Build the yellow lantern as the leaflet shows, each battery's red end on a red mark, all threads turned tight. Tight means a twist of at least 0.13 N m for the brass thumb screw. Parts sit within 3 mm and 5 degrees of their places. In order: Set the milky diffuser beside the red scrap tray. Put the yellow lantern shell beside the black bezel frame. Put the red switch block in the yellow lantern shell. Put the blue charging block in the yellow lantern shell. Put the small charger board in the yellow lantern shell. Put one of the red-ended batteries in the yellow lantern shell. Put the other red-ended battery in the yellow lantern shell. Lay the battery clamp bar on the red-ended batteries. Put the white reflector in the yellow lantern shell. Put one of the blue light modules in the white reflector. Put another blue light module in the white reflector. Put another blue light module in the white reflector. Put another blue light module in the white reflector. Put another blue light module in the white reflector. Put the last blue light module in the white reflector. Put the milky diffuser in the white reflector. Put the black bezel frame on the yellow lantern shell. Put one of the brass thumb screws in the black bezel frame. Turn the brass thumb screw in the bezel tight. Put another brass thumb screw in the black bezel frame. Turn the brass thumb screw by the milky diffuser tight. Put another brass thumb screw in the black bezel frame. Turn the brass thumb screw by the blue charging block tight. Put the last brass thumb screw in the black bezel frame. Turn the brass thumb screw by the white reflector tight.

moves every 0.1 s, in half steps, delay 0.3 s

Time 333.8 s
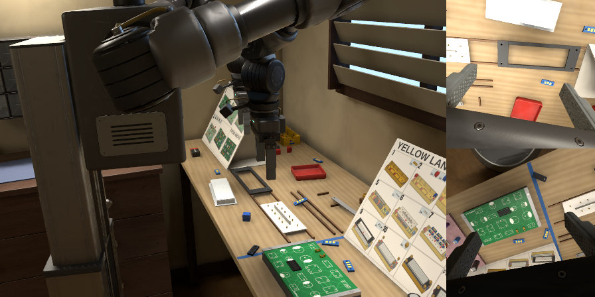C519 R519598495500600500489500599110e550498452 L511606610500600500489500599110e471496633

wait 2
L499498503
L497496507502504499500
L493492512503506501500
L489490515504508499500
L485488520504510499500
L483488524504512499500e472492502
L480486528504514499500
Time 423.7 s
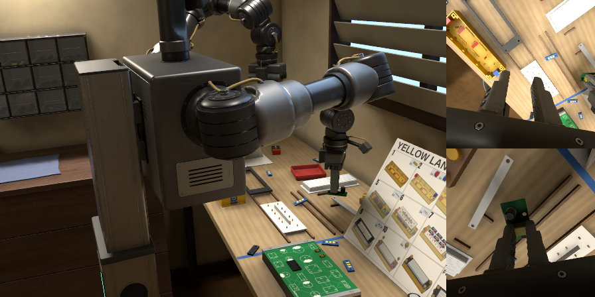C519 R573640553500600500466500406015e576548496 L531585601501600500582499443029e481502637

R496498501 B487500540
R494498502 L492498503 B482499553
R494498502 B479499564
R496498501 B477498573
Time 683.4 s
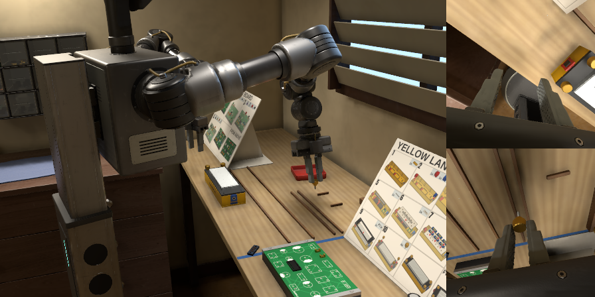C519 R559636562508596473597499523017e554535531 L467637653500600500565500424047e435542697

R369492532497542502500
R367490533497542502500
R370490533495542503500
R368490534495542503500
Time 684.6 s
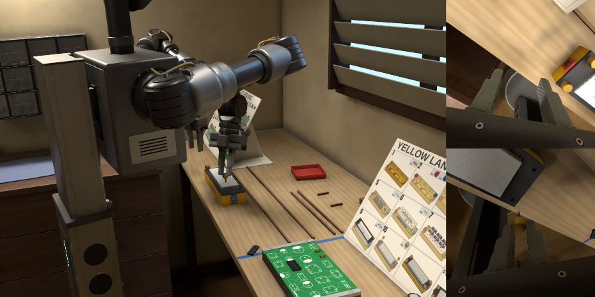C519 R492637579483593469587500452017e538546558 L467637653500600500565500424047e435542697

hold
hold
hold
R500500500
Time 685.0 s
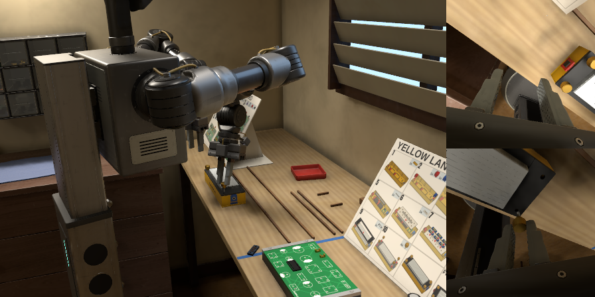C519 R492642580483594469587500451017e538549558 L467637653500600500565500424047e435542697

R498500501
R496502501
R497504499
R500506500
hold
R500502500
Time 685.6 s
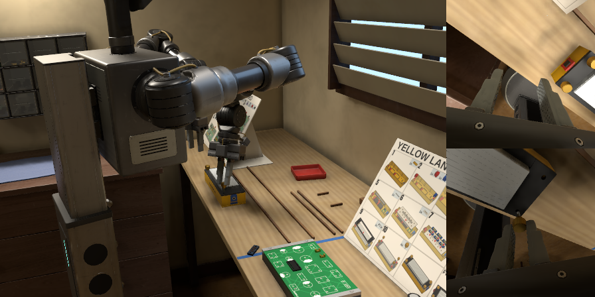C519 R491643580483594469587500451017e537549558 L467637653500600500565500424047e435542697

hold
R499504498
R502508499
R502508499
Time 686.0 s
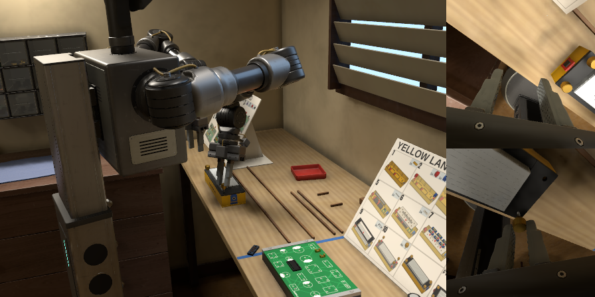C519 R492643580483594469587500451017e537549558 L467637653500600500565500424047e435542697

R500506500
hold
R500502500
R500502500
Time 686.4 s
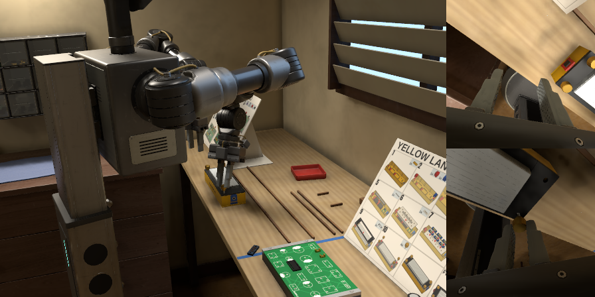C519 R492645580483594469587500451017e537550558 L467637653500600500565500424047e435542697

R500506500
R500508500
R502510499
R502508499
hold
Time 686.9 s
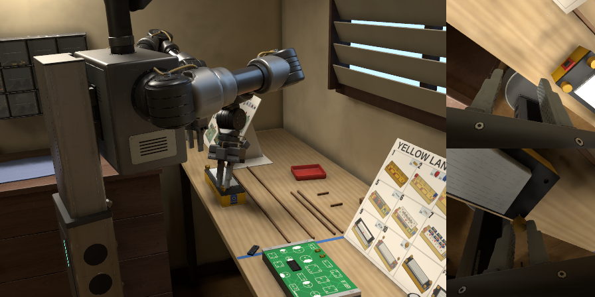C519 R491645580483594469587500451017e537551559 L467636653500600500565500424047e435542697

R500500500
hold
hold
hold
hold
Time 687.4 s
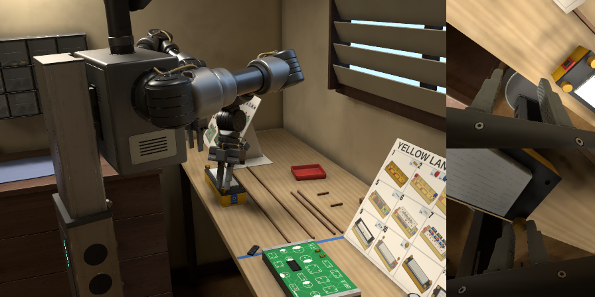C519 R492646580483594469587500451017e537552559 L467636653500600500565500424047e435542697

hold
R500500500500500500510
R500500500500500500507
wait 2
R500500500506480505500
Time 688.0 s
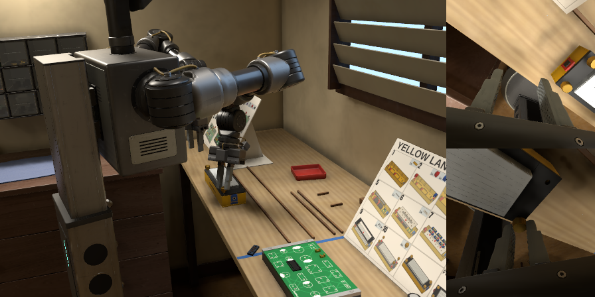C519 R492646580483594469587500451020e537552559 L467637653500600500565500424047e435542697

R500500500517440515500
R503500501527404522500
R503500501531384525500
R503500501532380522500
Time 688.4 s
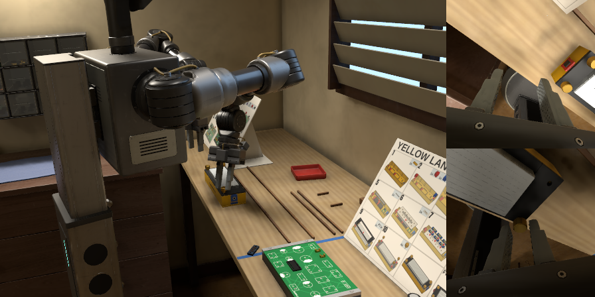C519 R492646580483594470590503457024e537551559 L467637653500600500565500424047e435542697

R501502502531378520500
R501502502529376517500e492472503
R501502502525376515500
R498500501525376512500
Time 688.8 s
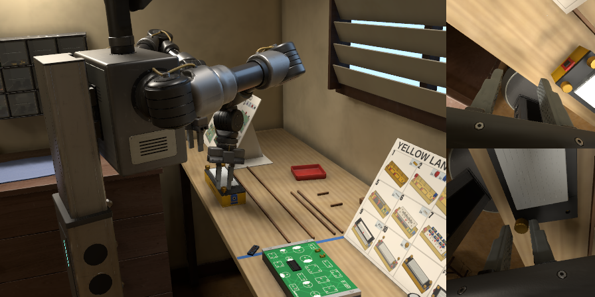C519 R492646580488597478594518530024e537547558 L467637653500600500565500424047e435542697

R500500500521376510500
R501500502522376507500e491472504
R501500502519376504500e498490501
R501500502518376502500
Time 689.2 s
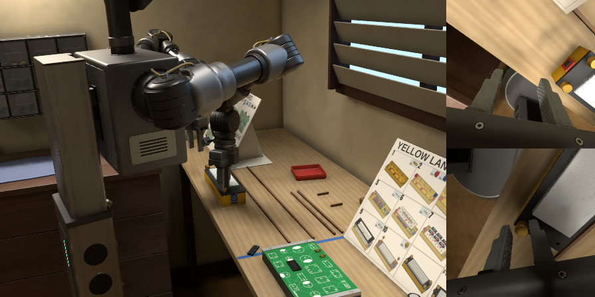C519 R492647580494599488532513594024e536541559 L467637653500600500565500424047e435542697

R501502502516374499500e502504499
R501502502512394497476
R500500500508438497500
hold
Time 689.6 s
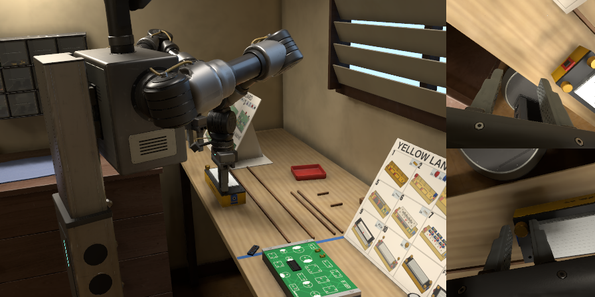C519 R492647581498600497454502589024e535539559 L467637653500600500565500424047e435542697

hold
R500498500500522500500
R500498500500566500500
R500498500500608500500
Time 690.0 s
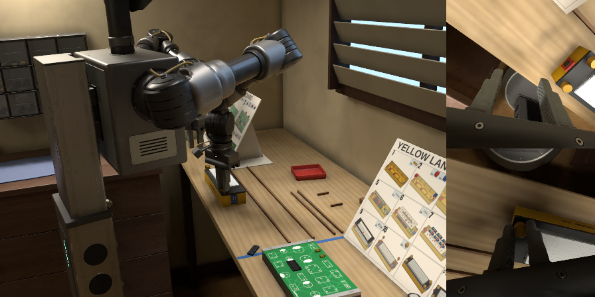C519 R492647581500600500431500573016e535539559 L467636653500600500565500424047e435542697

R500500500500628500500
R500500500500634500500
R500498500500634500500e508510494
R500500500500634500500
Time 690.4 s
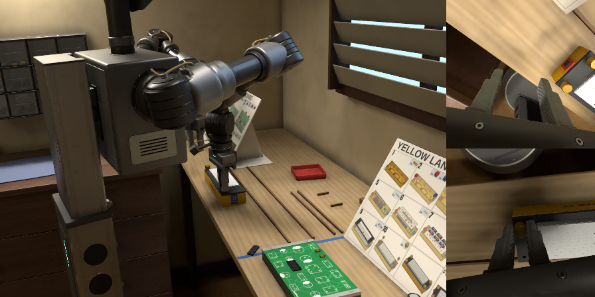C519 R492647581500600500470500596016e536541559 L467637653500600500565500424047e435542697

R500500500500634500500
R499500498500634500500
R499500498500632500500e508510494
R499498498500634500500
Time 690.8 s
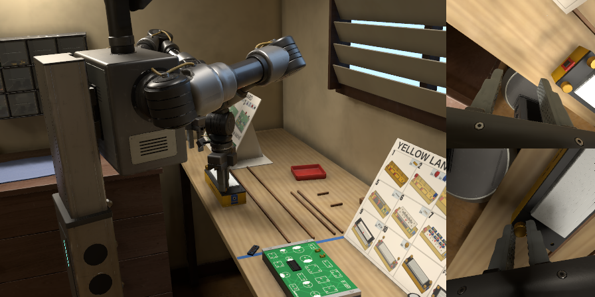C519 R492647581500600500563500578016e538544558 L467637653500600500565500424047e435542697

R499498498500634500500
R499500498500634500500
R500500500500634500500
R500500500500634500500e505508497
